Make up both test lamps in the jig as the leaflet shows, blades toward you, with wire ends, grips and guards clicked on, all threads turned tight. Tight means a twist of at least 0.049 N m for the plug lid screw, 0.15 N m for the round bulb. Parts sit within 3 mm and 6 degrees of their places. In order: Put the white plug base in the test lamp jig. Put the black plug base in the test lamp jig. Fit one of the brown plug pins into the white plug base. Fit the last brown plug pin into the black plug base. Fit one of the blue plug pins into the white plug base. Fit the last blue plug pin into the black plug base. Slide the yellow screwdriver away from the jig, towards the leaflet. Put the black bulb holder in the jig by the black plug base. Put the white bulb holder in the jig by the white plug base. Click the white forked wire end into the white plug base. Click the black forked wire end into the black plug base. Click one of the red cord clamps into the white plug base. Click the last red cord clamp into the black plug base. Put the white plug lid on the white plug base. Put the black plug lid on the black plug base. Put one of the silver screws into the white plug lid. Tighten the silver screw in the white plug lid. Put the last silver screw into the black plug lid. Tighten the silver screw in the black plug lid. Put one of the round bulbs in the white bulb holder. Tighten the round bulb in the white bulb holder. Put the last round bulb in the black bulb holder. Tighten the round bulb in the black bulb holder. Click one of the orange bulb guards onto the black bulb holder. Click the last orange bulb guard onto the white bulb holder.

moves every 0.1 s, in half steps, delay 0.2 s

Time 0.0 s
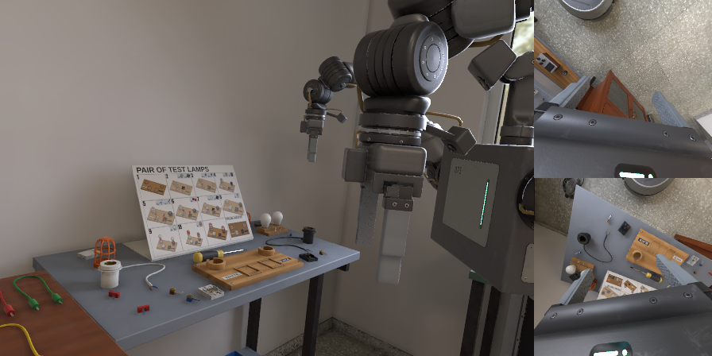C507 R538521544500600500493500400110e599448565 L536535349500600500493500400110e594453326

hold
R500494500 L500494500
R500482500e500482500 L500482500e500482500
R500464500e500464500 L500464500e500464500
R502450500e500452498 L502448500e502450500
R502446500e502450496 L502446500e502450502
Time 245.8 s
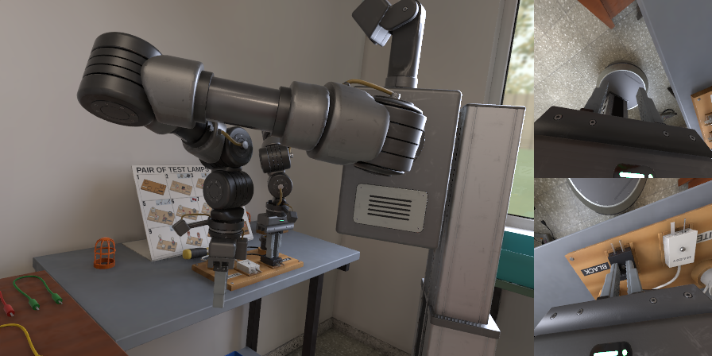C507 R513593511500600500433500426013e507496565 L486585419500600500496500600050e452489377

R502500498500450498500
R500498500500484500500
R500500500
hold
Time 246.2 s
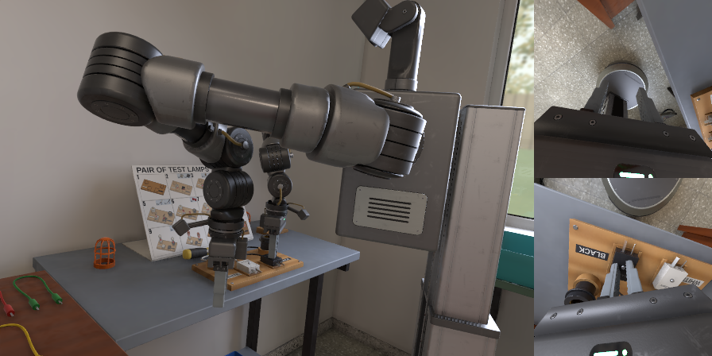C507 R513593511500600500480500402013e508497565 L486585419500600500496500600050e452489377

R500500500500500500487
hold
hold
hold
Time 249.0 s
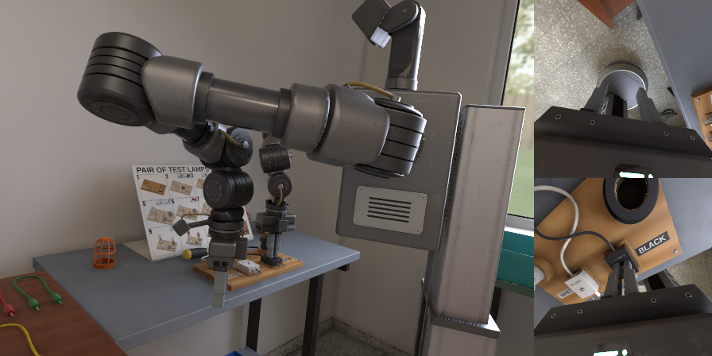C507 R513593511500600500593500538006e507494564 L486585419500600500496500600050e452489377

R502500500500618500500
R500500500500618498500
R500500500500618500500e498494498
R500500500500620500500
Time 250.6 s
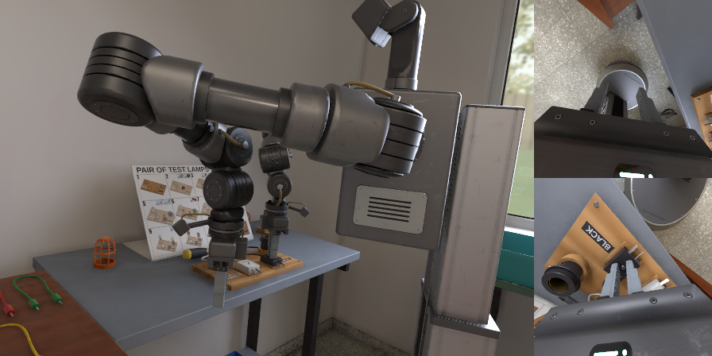C507 R513593511500600500528500404013e507493563 L486585419500600500496500600050e452489377

R500500500500432500500
R500498500500396500500
R502500500500382500500
R500500500500380500500
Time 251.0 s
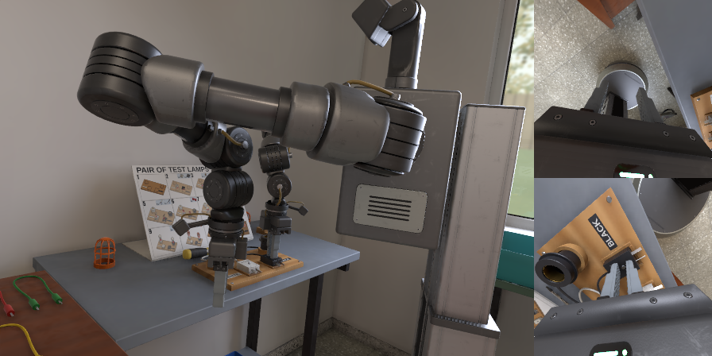C507 R513593511500600500563500422013e506493563 L486585419500600500496500600050e452489377

R500500500500380500500e500502500
R500500500500380500500
R500498500500380500500
R500498500500382500500e500498500
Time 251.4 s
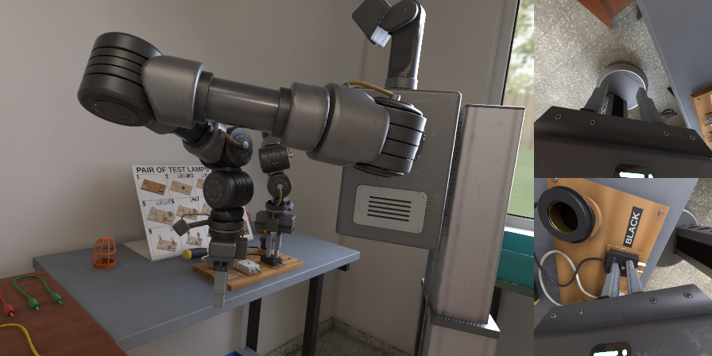C507 R513593511500600500599500484013e506494563 L486585419500600500496500600050e452489377

R500500500500380500500
R500500500500380500500
R500500498500380500500
R502500500500382500500e500502500
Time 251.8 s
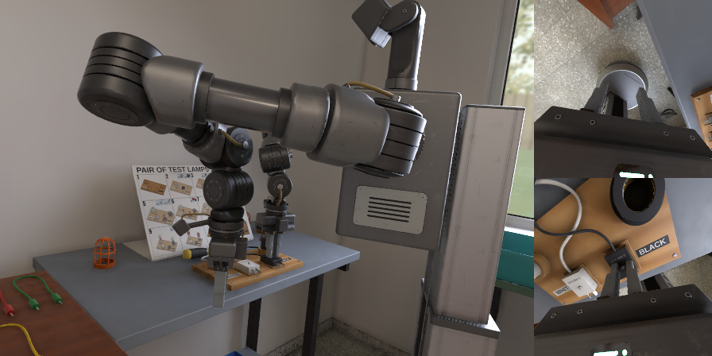C507 R513593511500600500578500562013e507494563 L486585419500600500496500600050e452489377

R502500500500380500500
R500500500500382500500
R500500500500382500500e501500504
R500500500500382500500
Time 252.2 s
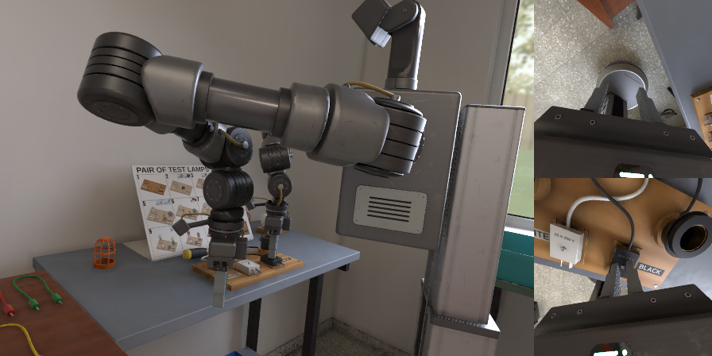C507 R513593511500600501507499600013e507494564 L486585419500600500496500600050e452489377

R500500500500380500500
R500500498500380500500
R500500500500382500500e501498504
R500500500500382500500
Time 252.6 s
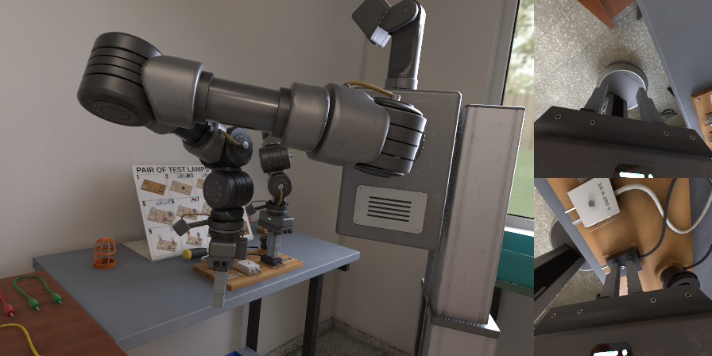C507 R513593511500600500424500565013e507496564 L486585419500600500496500600050e452489377

R500498500500382500500
R502500500500380500500
R502500502500380500500e503504504
R500500500500380500500
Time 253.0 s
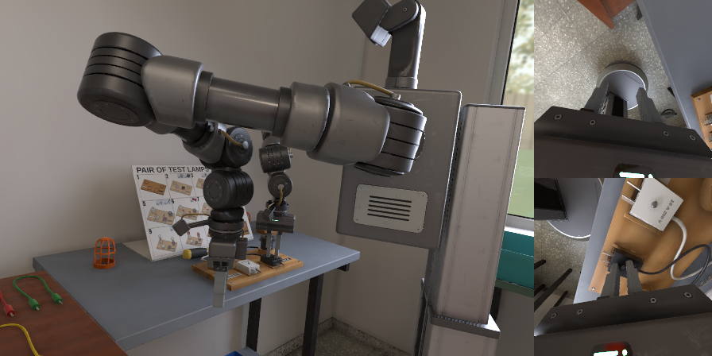C507 R513593511500600500401500490013e507496564 L486585419500600500496500600050e452489377

R500498500500382500500
R498498500500382500500e500498500
R500500500500380500500
R500500500500404500500
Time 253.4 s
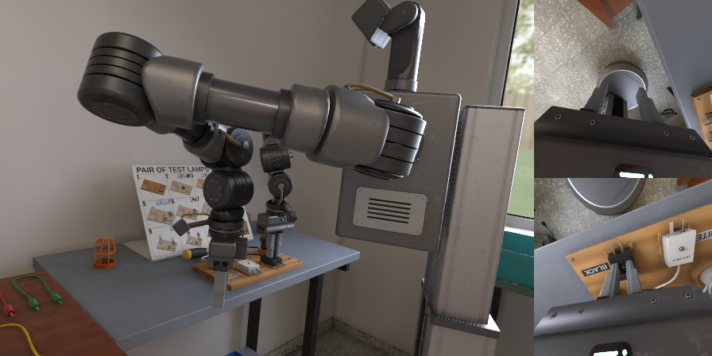C507 R513593511500600500432500427013e508497565 L486585419500600500496500600050e452489377

R502502500500450500500
hold
R500500500500498500500
hold
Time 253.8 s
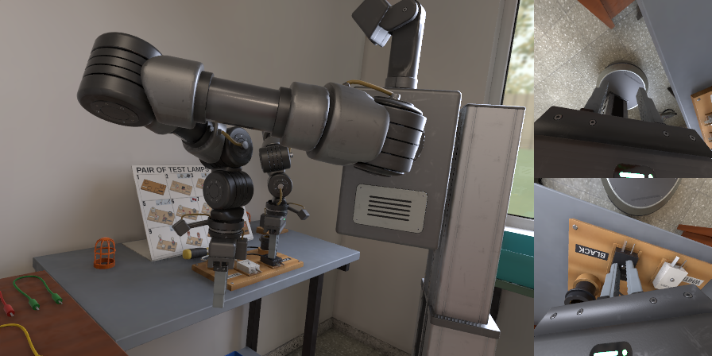C507 R513593511500600500480500402013e508497565 L486585419500600500496500600050e452489377

hold
R500500500500500500487
hold
hold
hold
